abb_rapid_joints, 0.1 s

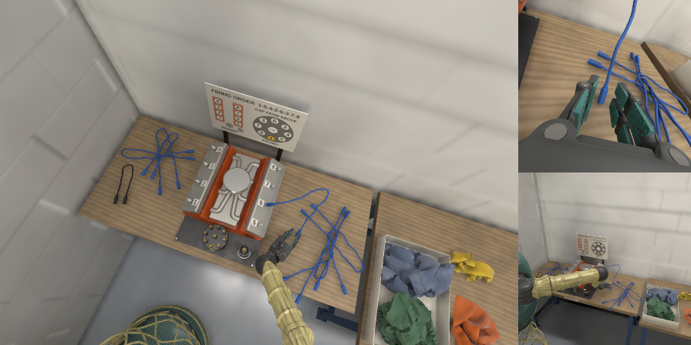R joints 88 17 44 82 12 51 117, 954 -63 83, 86 -1 -52, 7 -99 13, 30. Torso joints 820. Base. Camera 638 -45 1303, 32 25 -91, 71 -70 6
MoveAbsJ [88.2,16.7,44.3,82.0,12.4,50.9,117.2], vmax, fine, tool0;
g_MoveTo 30.3;
Set_torso [820.3];
Set_base [0.0,0.0,0.0];

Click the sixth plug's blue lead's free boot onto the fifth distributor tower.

MoveAbsJ [86.9,14.9,43.7,76.7,14.2,47.5,116.5], vmax, fine, tool0;
Set_torso [821.4];
Set_base [-0.2,0.0,0.0];
